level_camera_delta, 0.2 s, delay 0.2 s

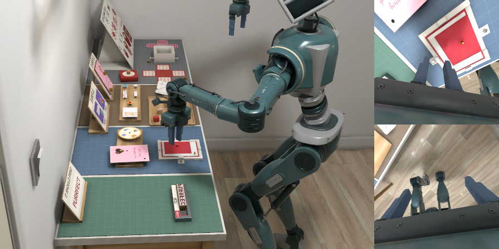R 255 766 2151, 0 100 0, 49 0 87, 110. L -4 985 1556, 0 100 -1, 67 1 75, 29. Base. Camera 1069, 2 51 86, 100 -4 0

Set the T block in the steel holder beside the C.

R500500500 L489500602501472500500 B500500500
